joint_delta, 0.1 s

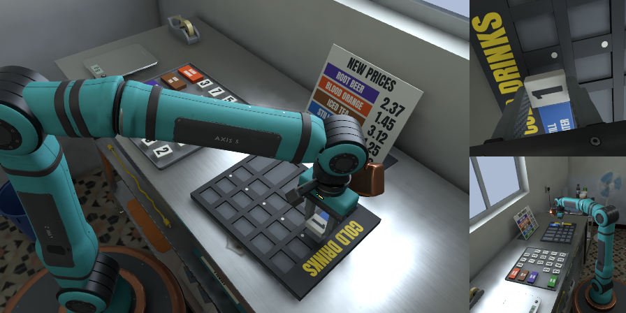R joints 43 -1 102 0 80 -45, 484 -399 52, -1 0 -100, -3 100 0, 43. Camera 32 -649 730, 46 54 -70, 76 -65 0

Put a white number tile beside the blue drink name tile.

R501498515500482504490
